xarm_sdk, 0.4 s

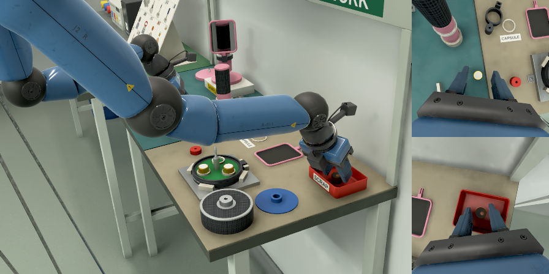R 693 -137 32, 48 20 -86, 38 -93 0, 38. L 504 269 66, 46 -15 -88, -31 -95 0, 52. Base. Camera 119 -891 616, 30 84 -46, 92 -38 -8
right.set_servo_cartesian([693.1, -137.3, 32.0, -179.8, -30.9, 22.0])
right.set_gripper_position(344)
left.set_servo_cartesian([504.1, 269.4, 66.3, 179.9, -28.8, -18.3])
left.set_gripper_position(471)
base.move(0.0, 0.0, 0.0)

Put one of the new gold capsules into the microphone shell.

right.set_servo_cartesian([693.5, -137.1, 46.9, -180.4, -30.7, 22.8])
left.set_servo_cartesian([504.3, 270.4, 55.9, 180.1, -29.3, -18.4])
left.set_gripper_position(444)
base.move(0.0, -0.1, 0.0)
